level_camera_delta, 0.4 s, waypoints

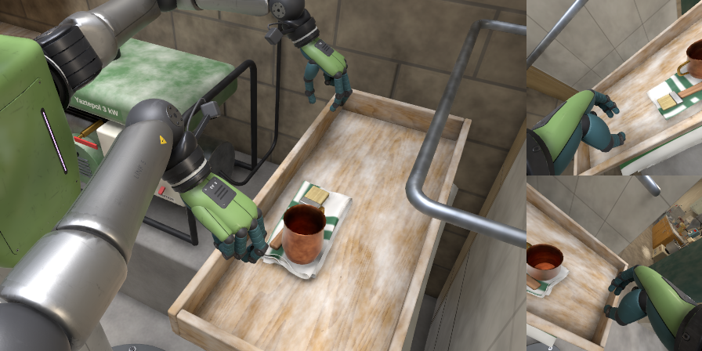R -37 529 428, 0 100 0, 89 0 -46, 26, tips 15 26 124, 23 67 126, 7 68 125, -10 40 66, -21 39 59. L 140 537 850, 1 100 -1, -89 1 46, 37, tips 15 -21 125, 23 -73 126, 6 -73 126, -10 -40 66, -21 -39 60. Camera 1627, 1 67 74, 100 -1 0

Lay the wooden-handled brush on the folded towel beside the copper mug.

done
